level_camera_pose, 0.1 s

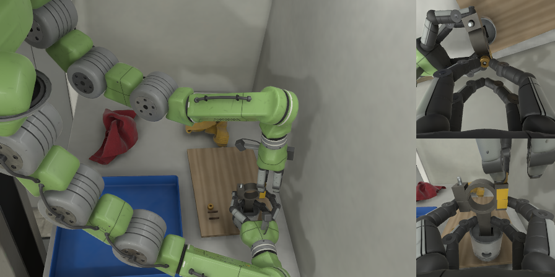R 208 889 670, -9 9 99, 100 -1 9, 66, tips 17 -46 146, 18 37 146, -18 14 145, -18 -20 147. L 247 822 673, 16 99 -4, 28 -1 96, 10, tips 19 11 145, 18 -15 145, -18 -5 145, -18 4 145. Base. Camera 1011, 7 71 70, 99 -10 0
R552722418491509599600499509066t500500500i500500500m500500500r500500500 L562706418516599496528499596010t500500500i500500500m500500500r500500500 B500500500

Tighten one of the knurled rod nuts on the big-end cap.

R552723417491510599600500509052t501533493i505461486m504465477r505539479 L561705418514599494539500592000t500472483i500539475m500537472r500462470
